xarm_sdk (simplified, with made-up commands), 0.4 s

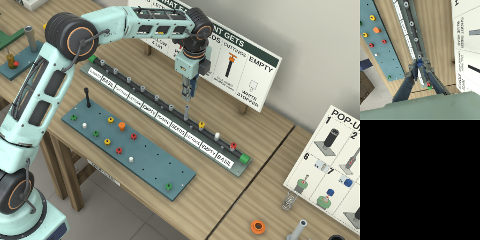R 625 -85 170, -1 0 -100, 100 1 -1, 13. Base. Camera -144 -575 1290, 49 33 -81, 62 -78 6
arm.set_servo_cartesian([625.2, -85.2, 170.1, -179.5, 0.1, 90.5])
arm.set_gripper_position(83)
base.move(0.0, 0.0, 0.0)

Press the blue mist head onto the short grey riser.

arm.set_servo_cartesian([624.4, -85.7, 166.5, -179.6, 0.1, 90.5])
arm.set_gripper_position(0)
